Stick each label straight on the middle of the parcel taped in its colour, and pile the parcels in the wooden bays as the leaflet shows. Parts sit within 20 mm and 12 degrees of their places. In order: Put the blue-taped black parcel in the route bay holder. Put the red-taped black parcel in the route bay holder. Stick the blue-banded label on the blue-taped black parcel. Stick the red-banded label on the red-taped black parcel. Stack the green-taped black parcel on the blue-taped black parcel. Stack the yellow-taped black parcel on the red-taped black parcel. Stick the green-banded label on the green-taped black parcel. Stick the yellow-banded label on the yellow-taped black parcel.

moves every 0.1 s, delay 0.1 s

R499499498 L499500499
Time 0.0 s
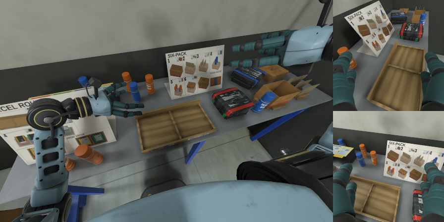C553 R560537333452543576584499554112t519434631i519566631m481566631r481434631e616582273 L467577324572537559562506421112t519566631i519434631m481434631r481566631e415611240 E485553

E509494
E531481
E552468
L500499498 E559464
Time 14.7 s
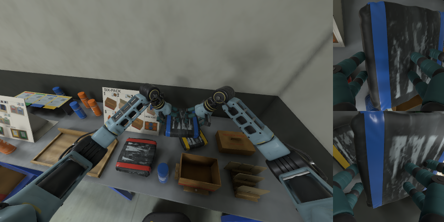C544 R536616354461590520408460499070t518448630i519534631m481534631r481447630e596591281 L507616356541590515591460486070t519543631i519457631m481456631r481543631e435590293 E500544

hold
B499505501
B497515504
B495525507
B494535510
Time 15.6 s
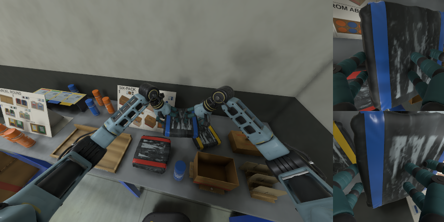C544 R536616353461590520408460499070t518448630i519534631m481534631r481447630e592591281 L506616356541590515591460487070t519543631i519457631m481456631r481543631e431590291 E500544

B488565518
B487566519
Ri500499500r500517501 B487565519
B488563518
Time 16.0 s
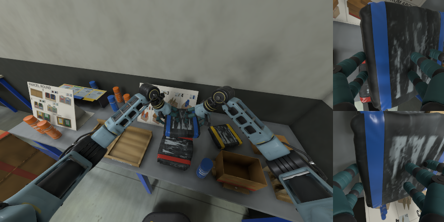C544 R536616353461590520408460499070t518448630i519534631m481534631r481447630e593591280 L507616356541590515591460486070t519543631i519457631m481456631r481543631e431590291 E500544

B489560517
B490555515
B491548513
Lm500524498 B492539511
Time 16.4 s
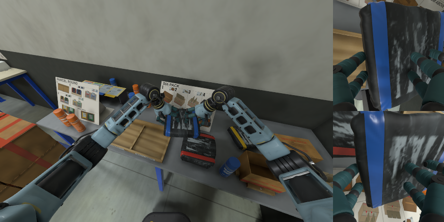C544 R537615354461590520408461499070t518448630i519534631m481534631r481447630e595591281 L507616356542590515591460486070t519543631i519457631m481456631r481543631e434590292 E500544

B494530509
B496520506
Lm500524497 B498510503
hold
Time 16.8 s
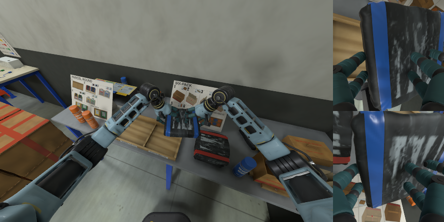C544 R537615354461590520408461499070t518448630i519534631m481534631r481447630e598591281 L507616356542590515591460486070t519543631i519457631m481457631r481543631e437590293 E500544

hold
hold
Li500519499
hold
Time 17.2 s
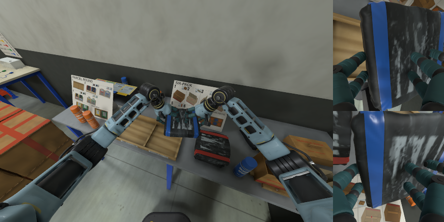C544 R536616353461590520408460499070t518448630i519534631m481534631r481447630e596591281 L507616356541590515591461486069t519543631i519458631m481457631r481543631e435590293 E500544

hold
hold
Lm500523498
hold
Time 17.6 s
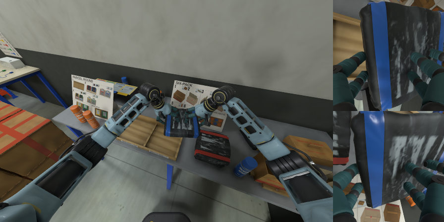C544 R536616354461590520408460499070t518448630i519534631m481534631r481447630e597591281 L507616356541590515591460486069t519543631i519458631m481457631r481543631e435590293 E500544

hold
Li500518499
hold
R490500498 L504499497500502498500
R483506496501502502500 L497505498500504498500
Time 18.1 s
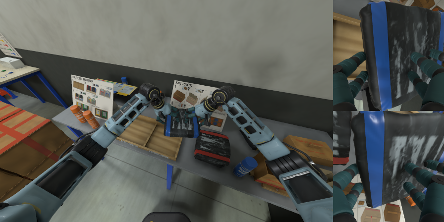C544 R536616354461590520408460499070t518448630i519534631m481534631r481447630e596591281 L507616356541590515591460486070t519543631i519457631m481457631r481543631e435590293 E500544

R473514494501505502500 L487514499500507497500
R460525491500510502500 L474525500500511497500
R449532490500513502500 L464533501500514497500
R444537488501514502500 L460536500500515498500
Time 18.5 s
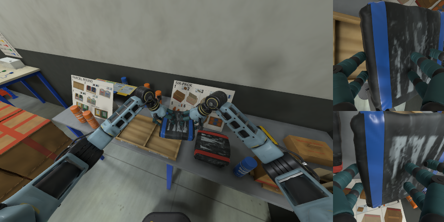C544 R527624352463590524409460509070t518448630i519534631m481534631r481447630e592595280 L498624357543590510589460477070t519543631i519457631m481457631r481543631e429592291 E500544

R445536489501513502500 L462537500500515498500
R454535491501511502500 L470536499500513498500
R465534494501508502500 L481535499500510498500i500518499
R478535497502505502500m500499500 L493536499i500518499
